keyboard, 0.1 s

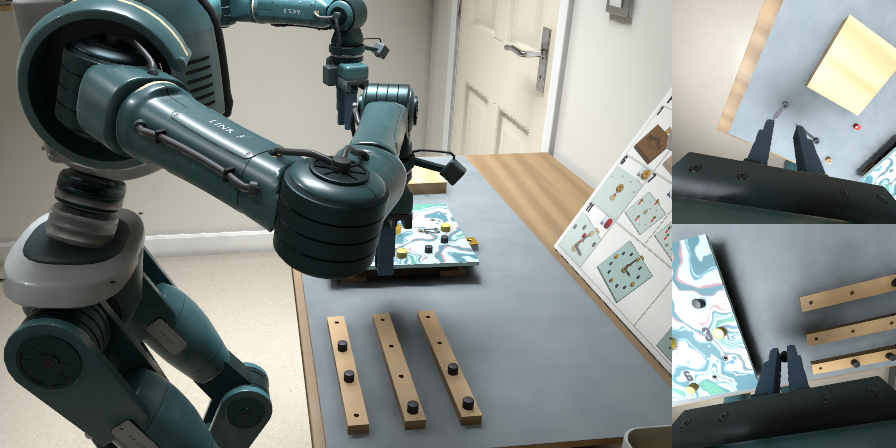R 64 422 808, 1 100 0, 11 0 -99, 10. L 21 377 1338, 0 100 0, 37 0 -93, 28. Base. Camera 498, 0 41 91, 100 0 0

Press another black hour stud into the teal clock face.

R> a1 f1 w21 x3
